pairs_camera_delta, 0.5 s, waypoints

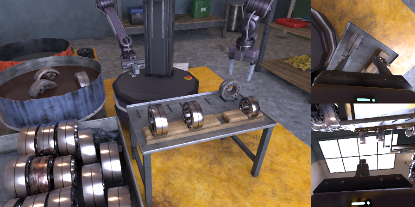R -87 -152 1077, 28 50 -82, 96 -16 23, 0. L 361 -124 992, 2 85 52, 69 37 -62, 76. Base. Camera 872, -1 -85 -52

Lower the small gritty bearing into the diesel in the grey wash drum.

R: position x=+0 y=+0 z=+0 rotation rx=+0.1 ry=+0.0 rz=-0.1 grip=+1 | L: position x=-10 y=-21 z=+45 rotation rx=+0.4 ry=+23.1 rz=+14.3 | base forward=+0 left=+0 turn_left=+0.0
